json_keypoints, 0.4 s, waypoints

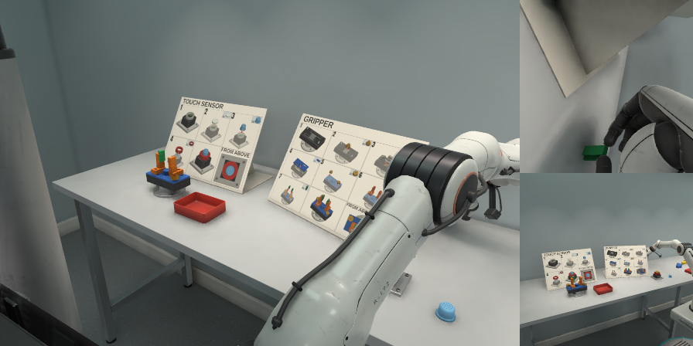R 868 -124 34, 53 -4 -84, 19 98 7, 5, tips 24 46 155, 25 84 157, 9 61 105, -14 57 94, -31 55 84. Base. Camera -176 -140 521, 80 48 -37, 51 -86 -1
{"arm": {"points": [803.5, -118.3, 134.8, 865.3, -136.1, 32.7, 870.1, -111.2, 34.4], "thumb": [24.5, 46.1, 155.0], "index": [25.3, 84.4, 156.9], "middle": [8.7, 61.4, 105.0], "ring": [-14.0, 56.9, 93.6], "little": [-30.6, 55.2, 84.4]}, "base": [0.0, 0.0, 0.000]}

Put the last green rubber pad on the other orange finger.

{"arm": {"points": [803.6, -118.4, 134.6, 865.9, -133.6, 32.7, 869.6, -114.0, 34.0], "thumb": [25.3, 49.8, 153.2], "index": [26.3, 80.2, 154.5], "middle": [8.7, 61.5, 101.0], "ring": [-14.0, 57.9, 90.6], "little": [-29.6, 56.2, 81.3]}, "base": [0.0, -0.3, 0.000]}
